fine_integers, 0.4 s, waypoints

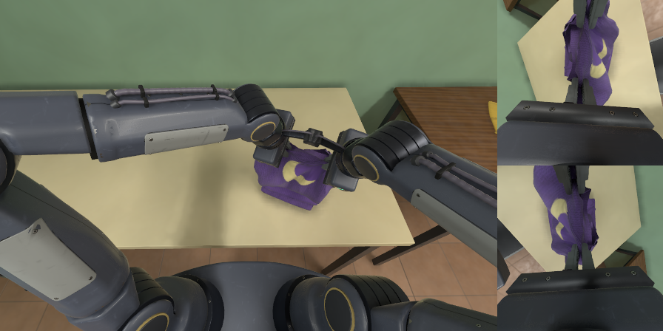R 350 -190 258, 53 0 -85, 80 -34 50, 7. L 394 -92 258, 37 -38 -85, -80 34 -50, 8. Base. Head 0 54. Camera 44 -1 680, 58 0 -81, 0 -100 0
35010,-19024,25834,22505,15771,6474,659,39351,-9193,25788,-15329,24762,-8216,826,0,0,0,-16,9484

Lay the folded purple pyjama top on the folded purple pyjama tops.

35278,-19266,24993,22690,15708,6441,601,39622,-9335,24951,-15278,24912,-8051,435,1,17,1,-23,9483
